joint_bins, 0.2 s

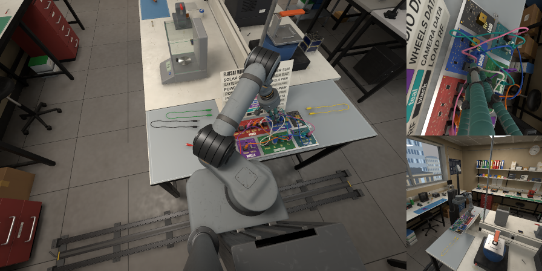R joints -36 79 63 86 -73 39 22, 441 -346 940, -19 -51 -84, -29 -79 54, 16. Torso joints 894. Base. Camera 3 158 1708, 46 -8 -89, -17 -98 0

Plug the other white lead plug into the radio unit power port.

129 124 132 123 126 133 129 11 128 128 128 128
